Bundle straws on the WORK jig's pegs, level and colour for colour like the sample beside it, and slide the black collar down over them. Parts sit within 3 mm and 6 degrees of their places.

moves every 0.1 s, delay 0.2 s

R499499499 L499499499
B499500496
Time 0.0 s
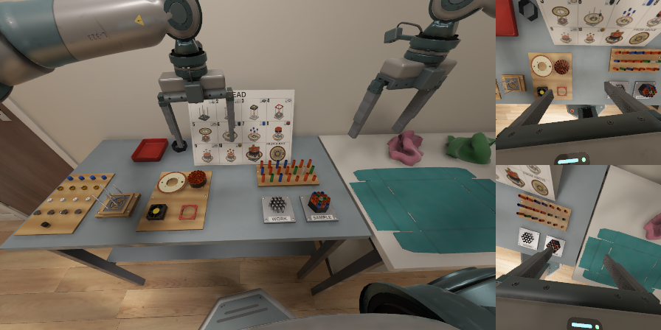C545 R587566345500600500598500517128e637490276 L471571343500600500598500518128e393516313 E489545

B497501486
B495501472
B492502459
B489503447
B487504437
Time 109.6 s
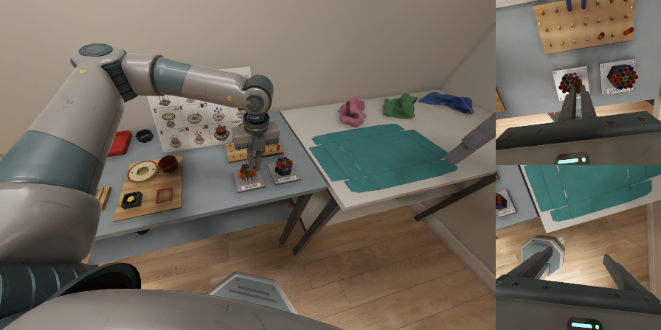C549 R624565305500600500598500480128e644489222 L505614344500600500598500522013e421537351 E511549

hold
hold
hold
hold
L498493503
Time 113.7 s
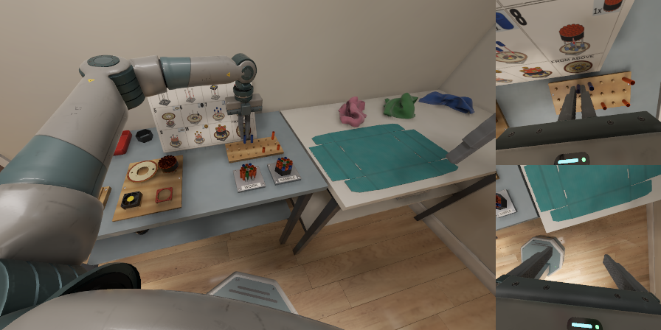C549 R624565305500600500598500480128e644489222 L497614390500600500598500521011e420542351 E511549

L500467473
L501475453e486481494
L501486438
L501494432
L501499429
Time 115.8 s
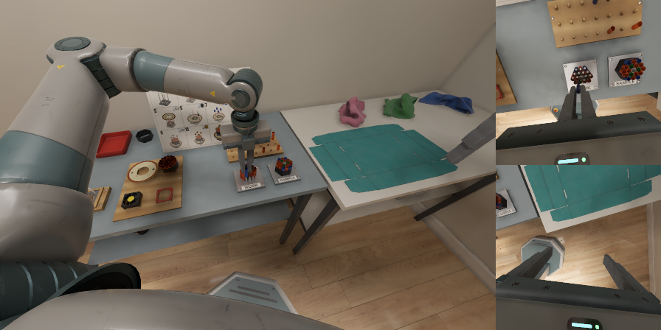C549 R624565305500600500598500480128e645489222 L498609339500600500598500522011e414533349 E511549

L499511500
L499509499500500500510
L499506499500500500509
hold
hold
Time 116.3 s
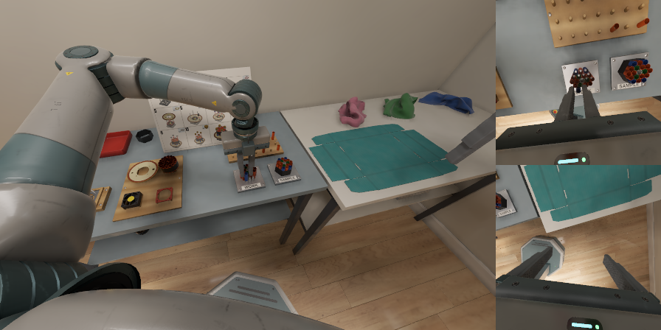C549 R624565305500600500598500480128e645489222 L498614339500600500598500522021e414537350 E511549

hold
hold
L500493503
L503487509
L512483524
L520484540e519492503
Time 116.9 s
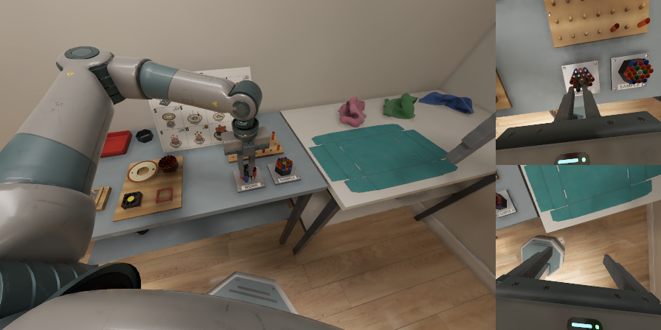C549 R624565305500600500598500480128e645489222 L498614340500600500598500521020e414537350 E511549

L527488553
L529492559
L530495560
L530497561
L530498561
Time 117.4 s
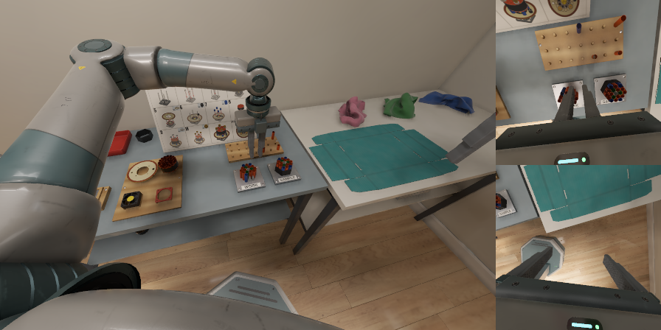C549 R624565305500600500598500480128e644489222 L508608358500600499598500522020e422535351 E511549

L530499561
L530501561
L529504560
L525511551
L519519539
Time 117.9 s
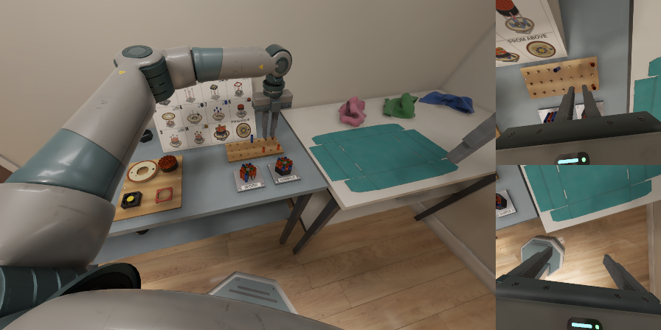C549 R624565305500600500598500480128e644489222 L522608385500600498598500521020e440538353 E511549

L511521523
L504519511
L500512503
hold
hold
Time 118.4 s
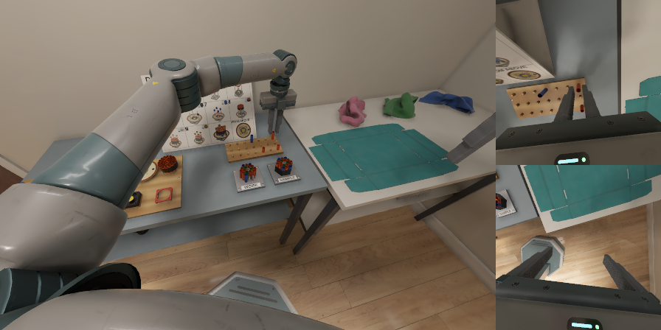C549 R623565305500600500598500480128e644489222 L528615398500600499598500521020e456544352 E511549

hold
L499500499501500500488
hold
hold
hold
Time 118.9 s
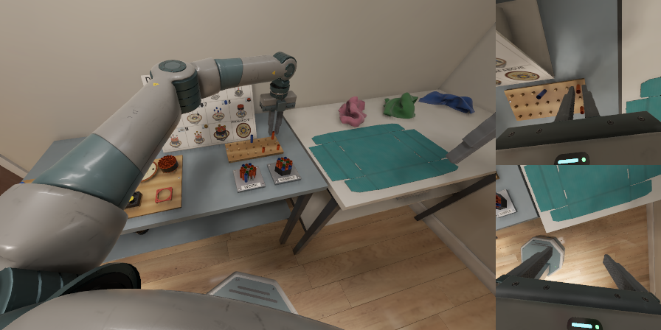C549 R624565305500600500598500480128e644489222 L528616398500600500598500522011e456545352 E511549

L499499499
L499498499
L499497499
L499496499
L499495499
L499497499500500500497
L499498499500500500505
hold
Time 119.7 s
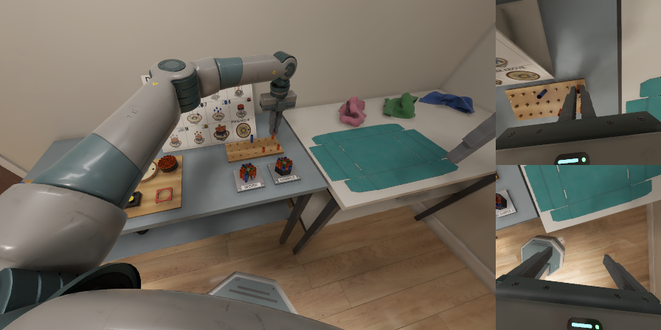C549 R624565305500600500598500480128e644489222 L528616398500600500598500522010e456544352 E511549

hold
hold
hold
L499498499
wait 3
L499492499
L498485499
L498473497
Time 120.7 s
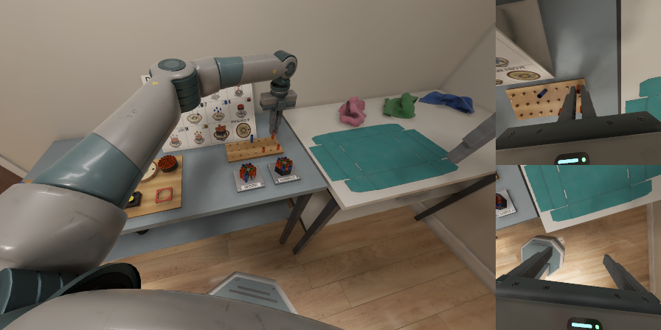C549 R624565305500600500598500480128e644489222 L529615398500600500598500522011e456544352 E511549

L495466491e497479499
L488467475e479478500
L480475457e463479501
L473486443
L470493437
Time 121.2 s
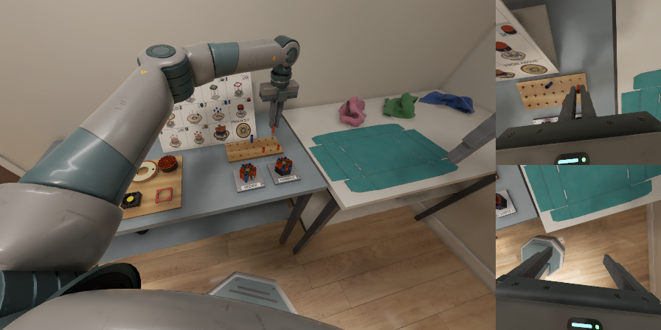C549 R623565305500600500598500480128e644489222 L526604393500600501598500522011e453537352 E511549

L469499434
L470501434
L470502434
L470502434e467496495
L470503435e469495494
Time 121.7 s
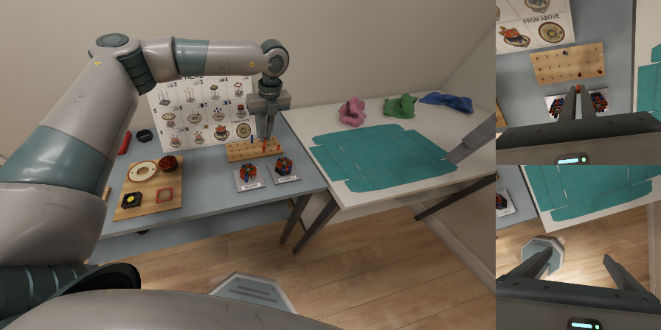C549 R624565305500600500598500480128e644489222 L514602367500600502598499521011e432533352 E511549

L471505438e474496494
L476508449
L483510463
L490508479
hold
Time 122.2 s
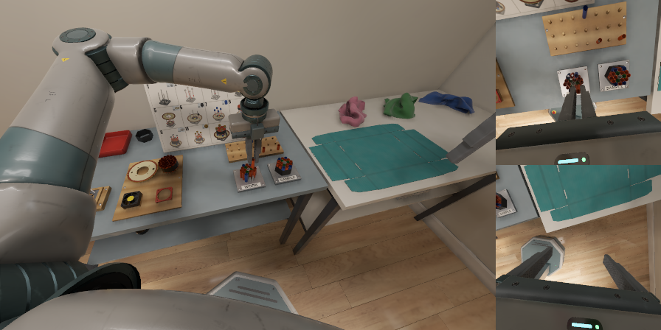C549 R624564305500600500598500480128e644489222 L503604343500600501598499521011e419530350 E511549

hold
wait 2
L499503499
L499508500
L498513500
L498514501
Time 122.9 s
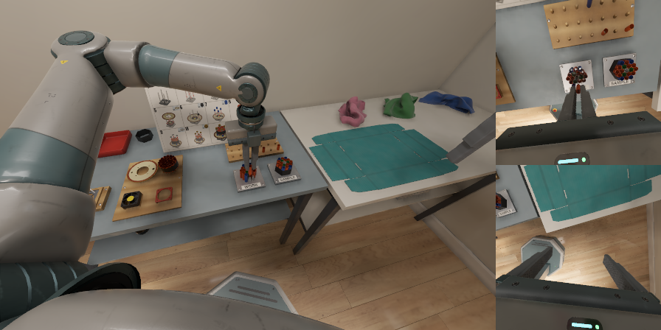C549 R624564305500600500598500480128e644489222 L501606339500600500598500522011e417531349 E511549

L498514501
L499513500
L499511499
L499509499500500500510
L499505499500500500509
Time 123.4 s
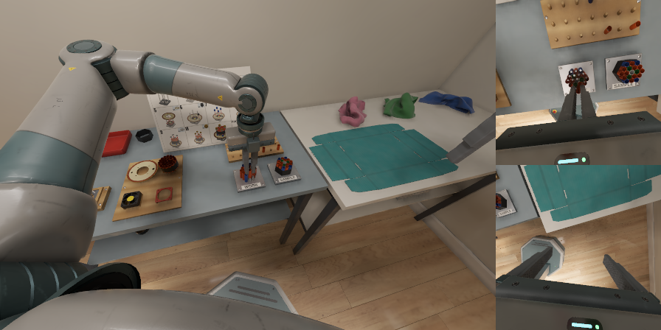C549 R624564305500600500598500480128e644489222 L501612340500600500598500522011e417535350 E511549

hold
hold
hold
hold
L499493503
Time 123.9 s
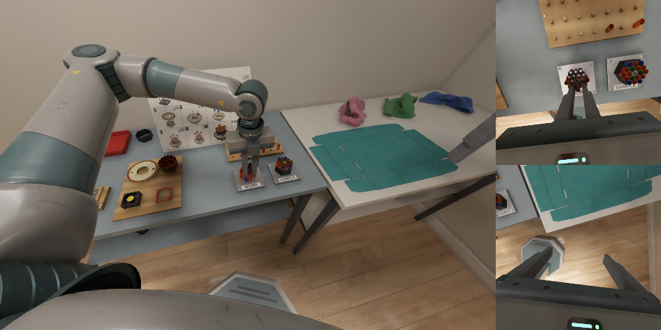C549 R624564305500600500598500480128e644489222 L501614340500600500598500522020e417537350 E511549

L499487510
L500483527
L501484544e499493499
L502488558
L502492564
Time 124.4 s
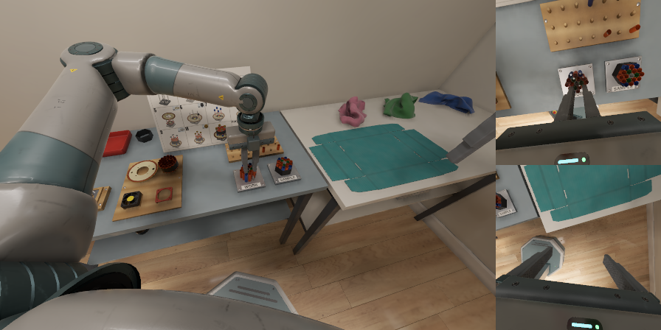C549 R624564305500600500598500480128e644489222 L501611343500600500598500522020e417535350 E511549

L502496566
L502498567
L502500567
L502504564
L502511555
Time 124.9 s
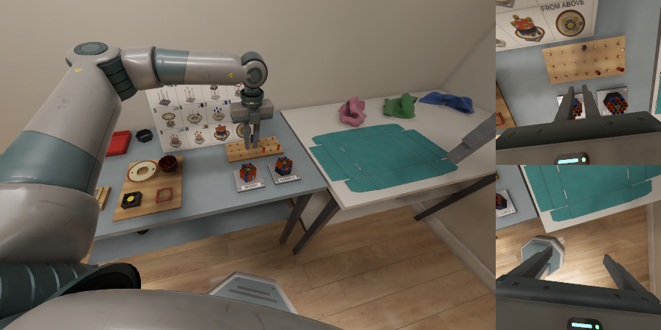C549 R624565305500600500598500480128e644489222 L503608370500600499598500522020e420536351 E511549

L502518542e520513504
L501521525e514512503
L500519511
L499512503
hold
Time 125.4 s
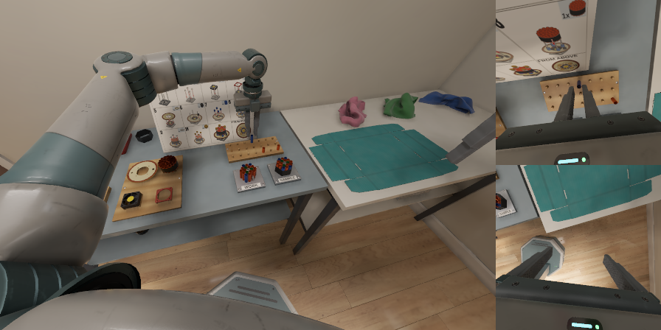C549 R624565305500600500598500480128e644489222 L504613391500600499598500522020e429541352 E511549

hold
hold
hold
L499499499500500500488
hold
hold
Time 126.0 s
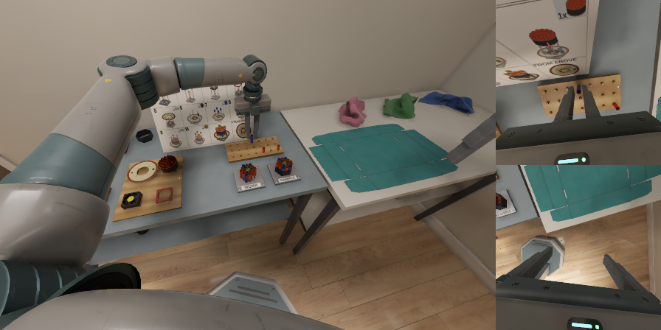C549 R624565305500600500598500480128e644489222 L504617393500600500598500522020e429542353 E511549

hold
hold
L499498499
L499497499
L499496499500500500497
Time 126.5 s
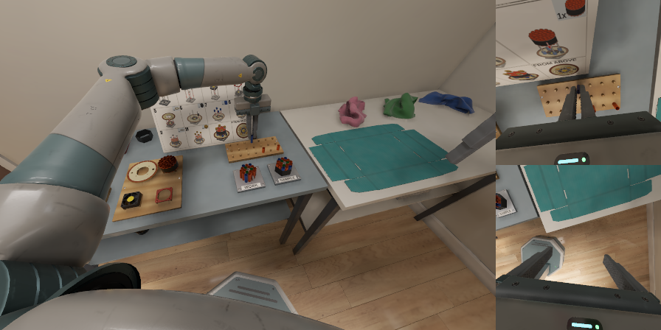C549 R624565305500600500598500480128e644489222 L504617393500600500598500522010e429542353 E511549

L499496499500500500505
hold
hold
hold
hold
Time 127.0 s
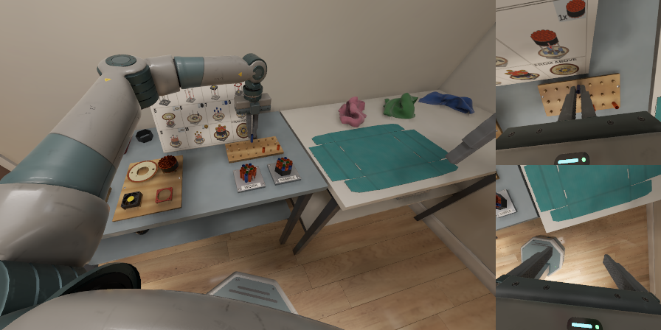C549 R624565305500600500598500480128e644489222 L504616392500600500598500522011e429542353 E511549

hold
L499492499
L499484498
L499473497
L499466491
L499467473
L500475453
L500485438
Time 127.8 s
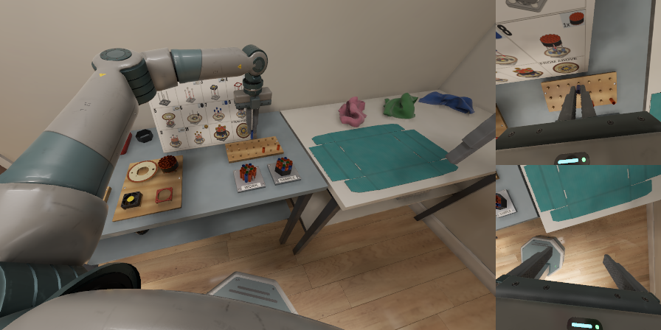C549 R624565305500600500598500480128e644489222 L504607391500600500598500522011e428536352 E511549

L499494431e482489495
L500499428
L500502428
L500504429
L500505433
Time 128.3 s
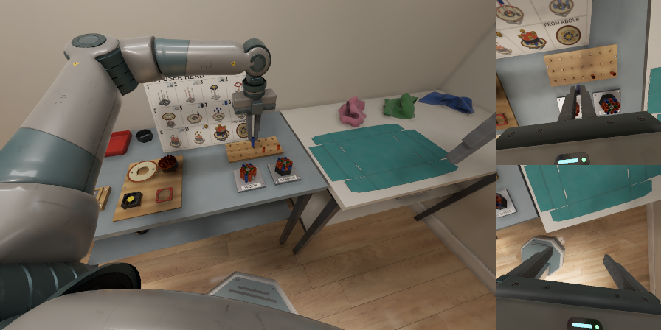C549 R624565305500600500598500480128e645489222 L505602368500600501598500522011e421532350 E511549

L499508445
L499510460
L499508477
hold
hold
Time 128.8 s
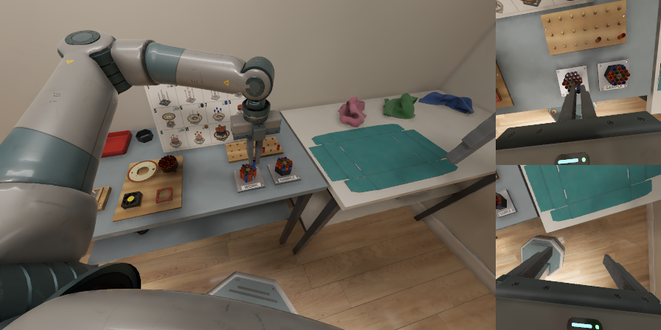C549 R624565305500600500598500480128e644489223 L504605343500600501598500522011e420531350 E511549

hold
hold
L499504499e500500500
L499508500
L498512500
L498513501
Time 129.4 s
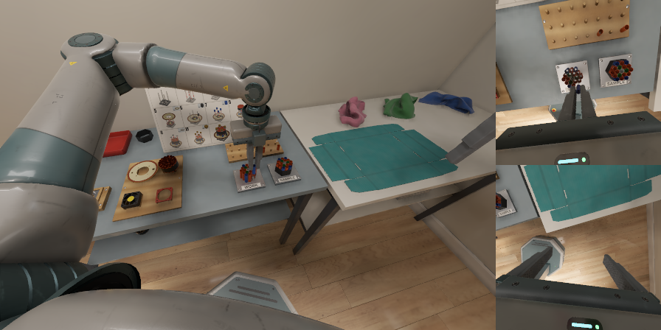C549 R624565305500600500598500480128e644489222 L505606340500600500598500522011e420532350 E511549

L498514500
L498513500
L498512499
L499509500500500500510
L499506500500500500509
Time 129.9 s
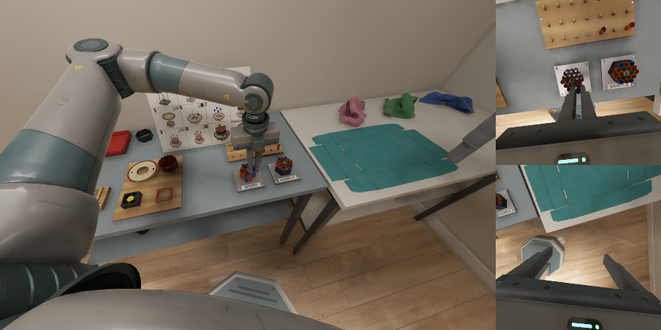C549 R624565305500600500598500480128e644489222 L504612340500600500598500522011e420535351 E511549

hold
hold
hold
hold
hold
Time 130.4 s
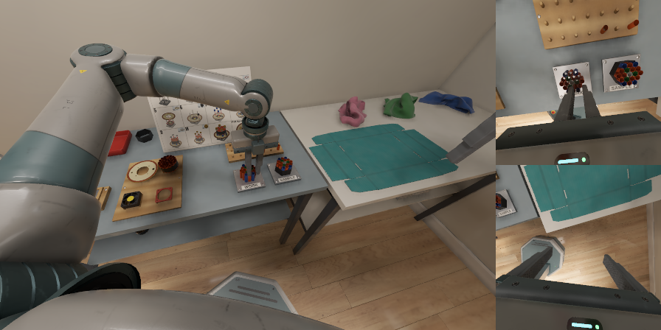C549 R624565305500600500598500480128e644489222 L504614341500600500598500522020e421536351 E511549

L497492498
L493485499500500499540
L478479502500500499540
L461479505500500500540
L445482508500500500528e445492482
L436486509e438495477
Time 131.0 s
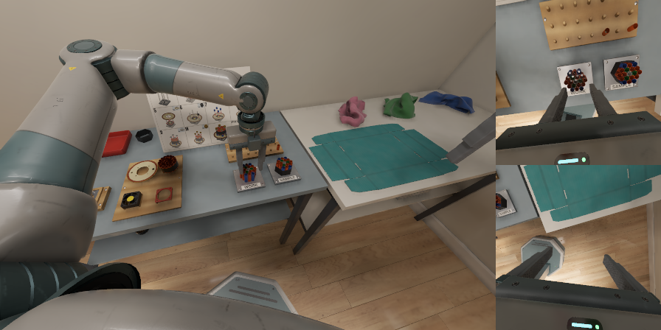C549 R624565305499600500598500480128e644489222 L500610341500600500598500521065e417535350 E511549

L432491511502500501500e435499473
L431495511504501501500e435503469
L431499512506501502500e437505466
L430499512507501502500
L430499512507501502500
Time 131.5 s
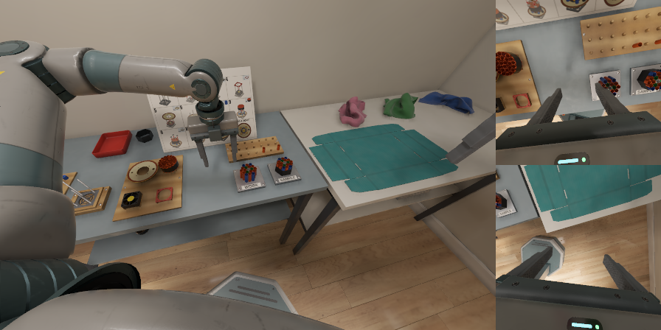C549 R624565305500600500598500480128e645489222 L473605346500600503598499521084e391533340 E511549

L430499512507501502500
L430499512507502502500
L430499512507502502500e452512450
L431499512507502502500e454512447
L431499512507501502500e458514446
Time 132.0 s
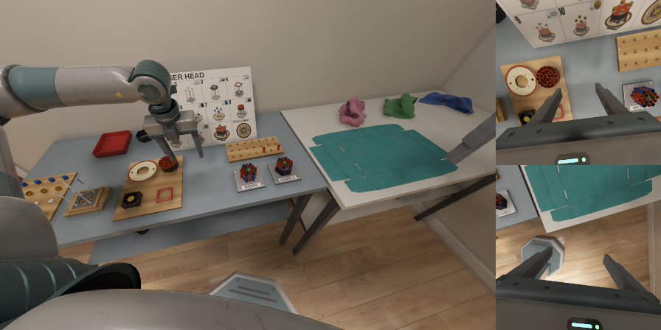C549 R624565305500600500598500480128e645489222 L444605352499599513598499519084e365538322 E511549

L431499512507501502500e463516446
L431499513507501502500e467516446
L432499515507501502500e472514448
L432500518507501502500
L434501523507501502500
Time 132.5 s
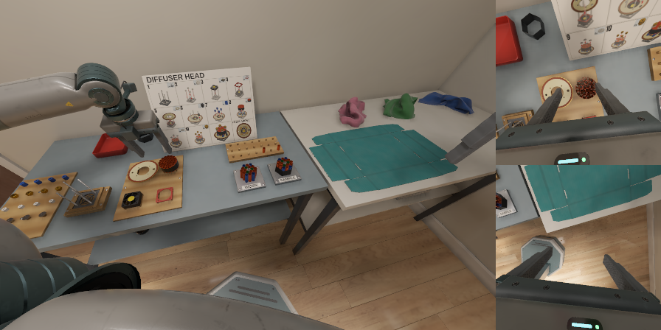C549 R624565305500600500598500480128e645489223 L414606358498597523599499516084e347544298 E511549

L438503529507501502500
L445505539507501502500
L454507548507501502500
L467509557505501502500
L477512562
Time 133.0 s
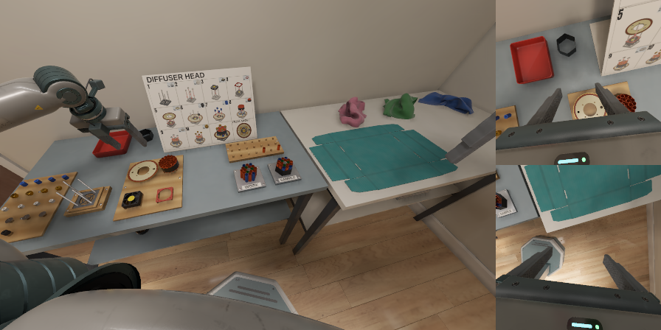C549 R624565305500600500598500480128e645489223 L388607371496595532599499514084e339549282 E511549

L484513563
L488514558e520495543
L492512546e517496534
L495509532e513496524
L498505518
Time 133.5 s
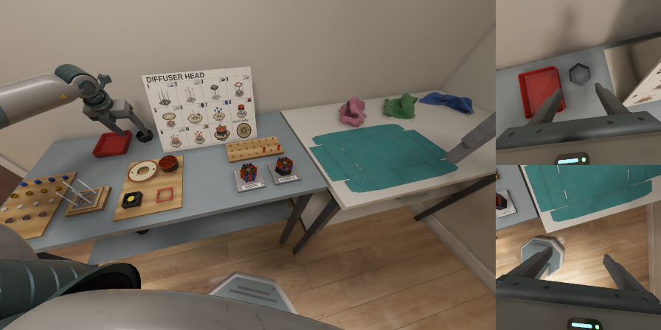C549 R624565305500600500598500480128e645489223 L378613396496594534599500513084e344548294 E511549

hold
hold
hold
hold
hold
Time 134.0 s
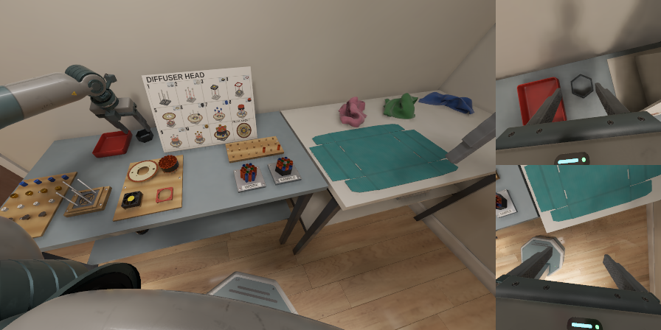C549 R624564305500600500598500480128e645489223 L377615403495593535599500514084e348547301 E511549

hold
L503498499
hold
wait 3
L501503501500500500492
L503508504
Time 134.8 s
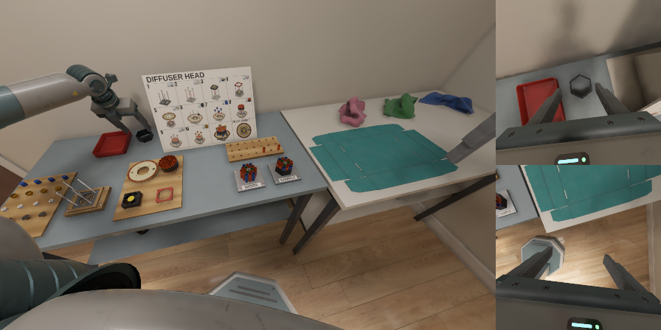C549 R624565305500600500598500480128e645489223 L378615403495593535599500514084e348547301 E511549

L504517506
L504522508
L502522506
L501517504
L500509501
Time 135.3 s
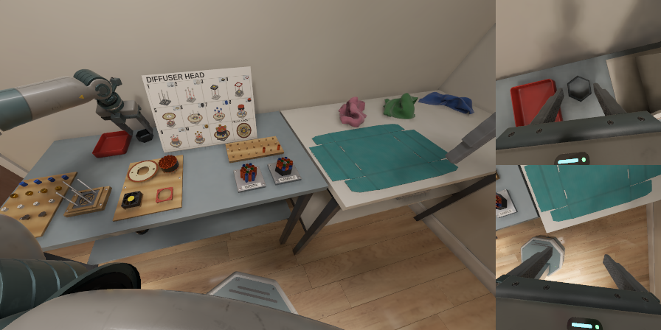C549 R624565305500600500598500480128e645489223 L379620405495594535599500514076e349548303 E511549

hold
hold
hold
hold
L500499499501500500479
hold
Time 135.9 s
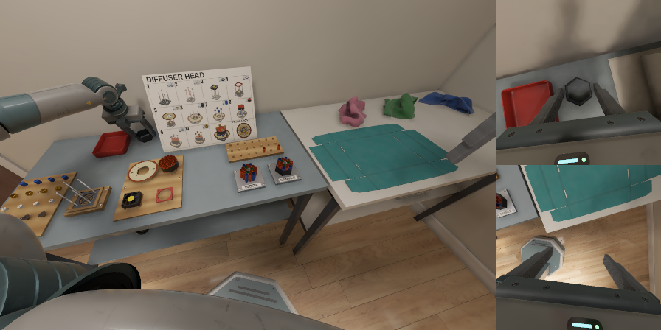C549 R624565305500600500598500480128e645489223 L379624406495594535599500514076e350549305 E511549

hold
L500499499500500500500
L500498499
L501492496
L501483491
L503470480
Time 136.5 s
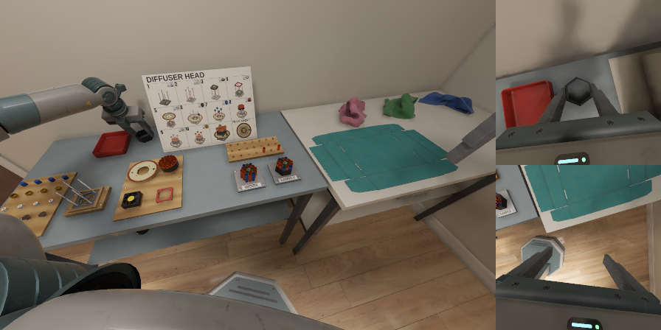C549 R624565305500600500598500480128e645489223 L379624406495593536599500514059e350549304 E511549

L504461469
L507460456
L510465446
L514474438
L519483435
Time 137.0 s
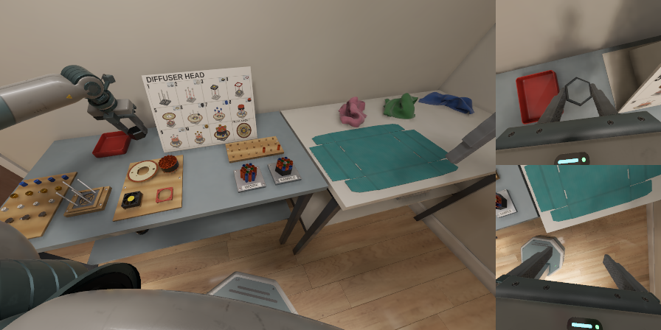C549 R624565305500600500598500480128e645489223 L380611395495593536599500514059e345548297 E511549

L531488441
L543491450
L556493464499497499500
L564496476498494499500e514487534
L568498487499490500500e524481553
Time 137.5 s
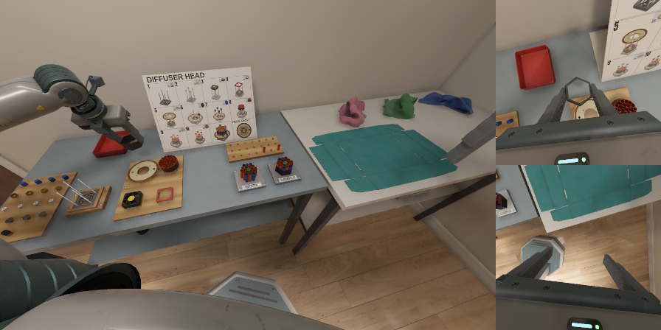C549 R624564305500600500598500480128e645489223 L392604371495593537599500514059e339549283 E511549

L570498494499488500500
L570499497499487500500
L569499497499486499500
L569500495500486499500
L569499493500486499500e559482564
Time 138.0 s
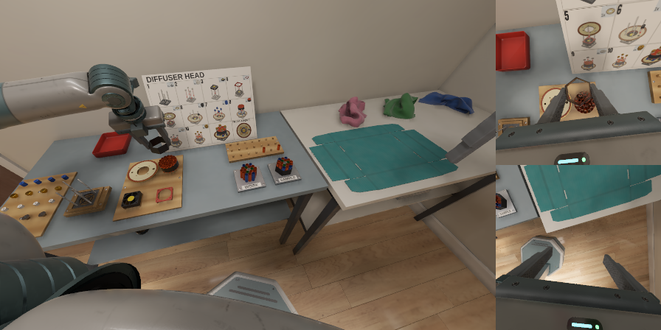C549 R624565305500600500598500480128e645489223 L421603366489593534596501529059e350542303 E511549

L569499490500486500500
L568499488500486500500
L567499484500486500500
L566499482500486499500
L566499479500486499500e574489539
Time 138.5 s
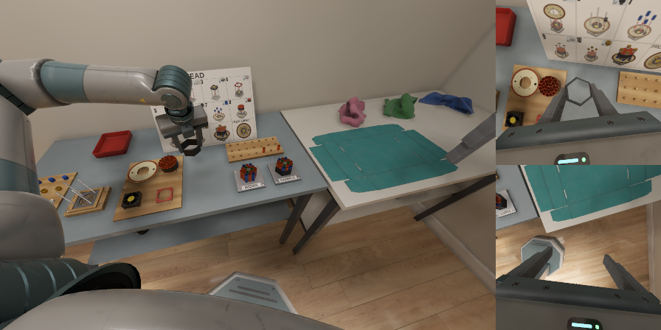C549 R624565305500600500598500480128e645489223 L450604363482593531587501549059e375535330 E511549

L565499477500486499500
L565500476500488500500
L565502476500491499500e578483520
L562508478500495499500e575484514
L556512480
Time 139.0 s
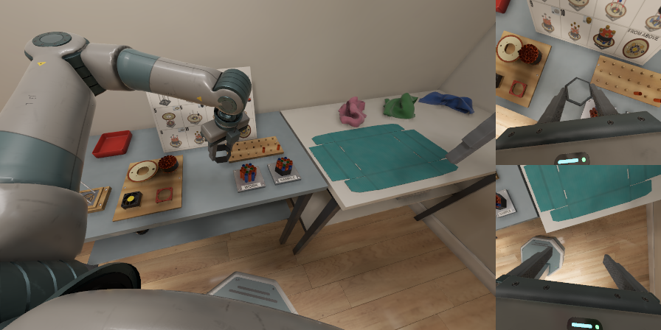C549 R624565305500600500598500480128e644489222 L478604353476593527576501565059e408531347 E511549

L543513484
L530512489
L515507494
hold
hold
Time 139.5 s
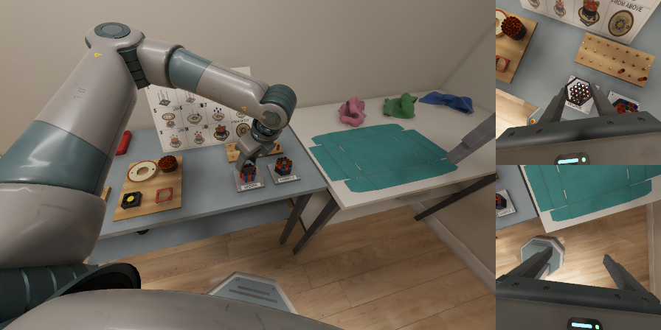C549 R624565305500600500598500480128e644489222 L498609346476593526574500568059e434528351 E511549

hold
hold
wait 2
L497500500
hold
hold
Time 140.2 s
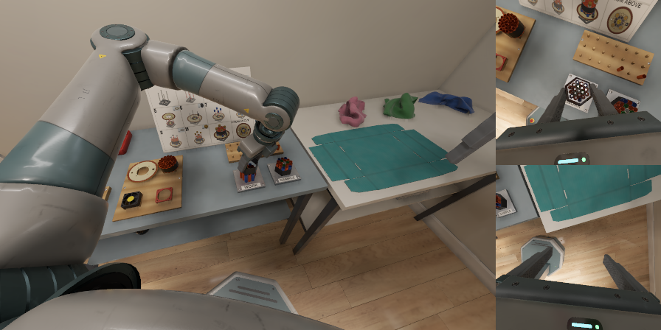C549 R624565305500600500598500480128e644489222 L499609346476594526574500568059e436529351 E511549

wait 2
L499501498
L500503497
L500505497
L499506498
L499508499
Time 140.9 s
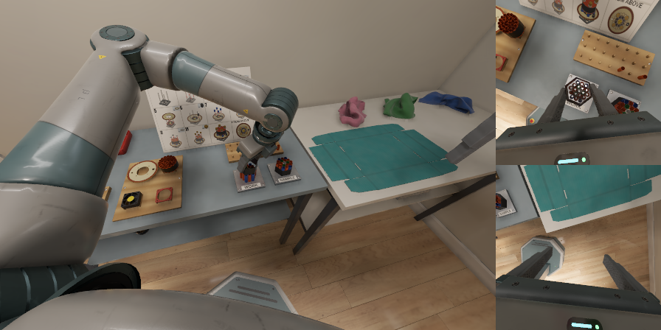C549 R624565305500600500598500480128e644489222 L499610346476594526574500568059e435529351 E511549

L499509500
L499513500
L499516500
L499518499
L499518499
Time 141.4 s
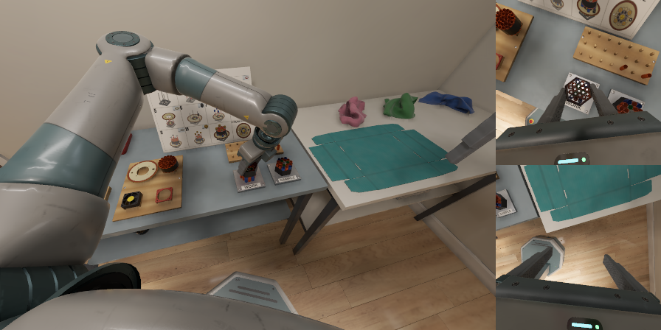C549 R624565305500600500598500480128e644489222 L499614345476593526574500568059e436532352 E511549

L499515499
L499511499
hold
hold
hold
